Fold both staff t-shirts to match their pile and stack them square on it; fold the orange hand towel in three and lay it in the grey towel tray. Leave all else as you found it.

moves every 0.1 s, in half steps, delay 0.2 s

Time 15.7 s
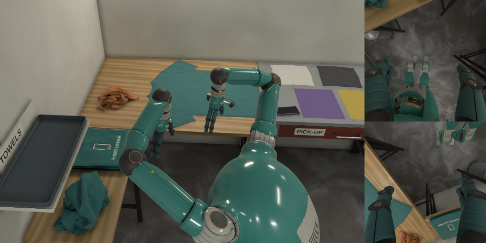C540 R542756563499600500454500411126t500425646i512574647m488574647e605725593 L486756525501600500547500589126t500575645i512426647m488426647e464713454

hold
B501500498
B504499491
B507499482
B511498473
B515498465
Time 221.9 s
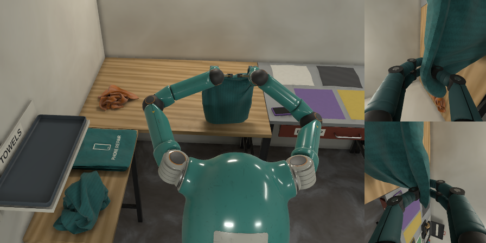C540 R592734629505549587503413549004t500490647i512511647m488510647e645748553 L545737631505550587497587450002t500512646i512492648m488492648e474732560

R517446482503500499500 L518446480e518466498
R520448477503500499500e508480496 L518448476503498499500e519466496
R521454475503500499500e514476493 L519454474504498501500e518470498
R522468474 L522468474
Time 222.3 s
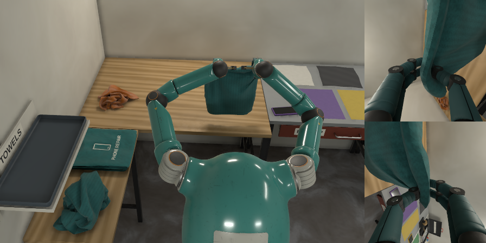C540 R596721625504548588503412548004t500490647i512511647m488510647e646742552 L549723627504548588498588452002t500512646i512492648m488492648e479725559

R520466473503500499500 L520466473503500499500
R519480472503500499500 L520478473503500499500
R521484471 L520482470
R521484468503500499500 L521486468503500499500
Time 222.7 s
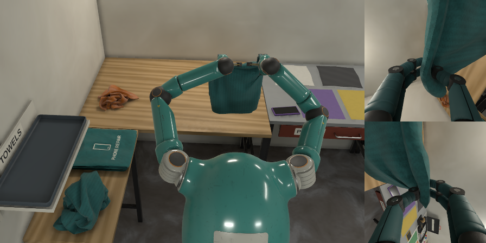C540 R600715619505546589502411546004t500490647i512511647m488510647e650739550 L553717621504546589497589454002t500512646i512492648m488492648e483721559

R522488467 L520490466503500499500
R520492466502500501500 L520490466
R519494467502500501500 L519492467503500499500
R517496471e527490482 L517496471
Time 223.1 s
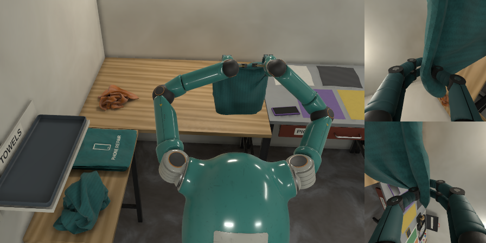C540 R604713613505545589502411545004t500490647i512511647m488510647e655738547 L557715615505545589498589455002t500512646i512492648m488492648e486719558

R509498482e519488486 L510500481
Re509494494 L504500493
hold
hold
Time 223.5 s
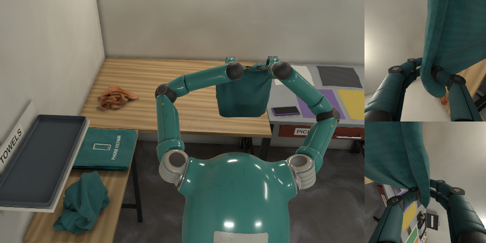C540 R607713609504544590503410544004t500490647i512511647m488510647e659737545 L560715611504544590498590456002t500512646i512492648m488492648e488718558

hold
hold
hold
hold
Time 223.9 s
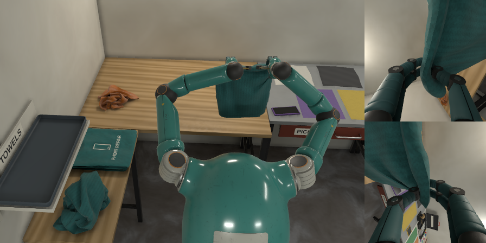C540 R607712609504544590503410544004t500490647i512511647m488510647e659737545 L560715611504544590498590456002t500512646i512492648m488492648e488718558

hold
hold
hold
B501499503
